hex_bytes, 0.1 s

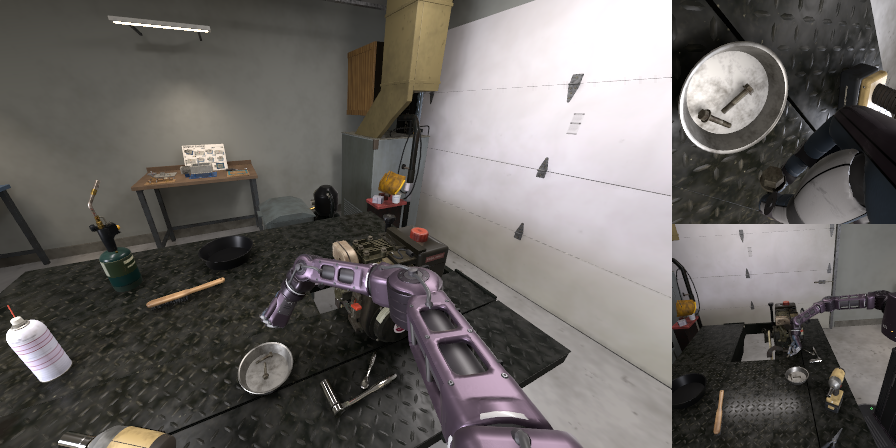R -180 514 484, -66 59 47, -11 54 -84, 0, tips 13 32 104, 14 48 106, 6 37 56, -8 34 50, -18 34 46. Base. Head -32 26. Camera 683, 0 44 90, 100 0 0

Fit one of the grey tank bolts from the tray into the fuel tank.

80476779E8047F9713FFF800800800800800800800800800800800800800800800800800800800800
